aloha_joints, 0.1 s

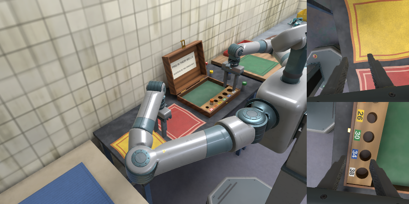R joints 80 57 -74 134 91 -99 -13, 440 -261 104, 0 1 -100, 100 0 0, 56. L joints 88 73 -74 130 99 -101 -32, 430 379 162, 0 -1 -100, 100 0 0, 46. Torso joints 672. Base. Camera -148 863 933, 62 -49 -61, -67 -74 -8
[1.543, 1.279, -1.294, 2.271, 1.732, -1.761, -0.565, 0.36, 1.392, 0.988, -1.292, 2.344, 1.590, -1.722, -0.224, 0.44, 0.672, 0.000, 0.000, 0.000]

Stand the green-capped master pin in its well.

[1.543, 1.278, -1.294, 2.270, 1.731, -1.762, -0.564, 0.36, 1.368, 1.180, -1.264, 2.341, 1.599, -1.706, -0.416, 0.44, 0.672, 0.000, 0.000, 0.000]
